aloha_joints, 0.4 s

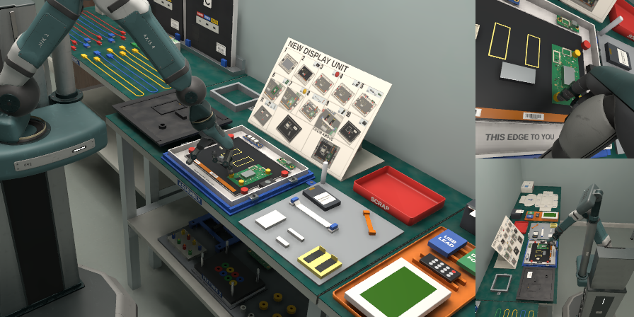R joints -56 28 118 13 0, 314 405 57, -15 -22 -96, 54 80 -27, 71, tips 15 -12 123, 15 104 124, 6 43 74. Torso joints 575. Base. Camera 1360 -370 900, -65 54 -53, 62 79 4
[-0.979, 0.491, 2.052, 0.224, -0.002, 0.74, 0.015, -0.012, 0.123, 0.015, 0.104, 0.124, 0.006, 0.043, 0.074, 0.575, 0.000, 0.000, 0.000]

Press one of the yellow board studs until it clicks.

[-0.972, 0.566, 2.007, 0.276, 0.003, 0.74, 0.015, -0.012, 0.123, 0.015, 0.105, 0.124, 0.006, 0.043, 0.073, 0.574, 0.000, 0.000, 0.000]
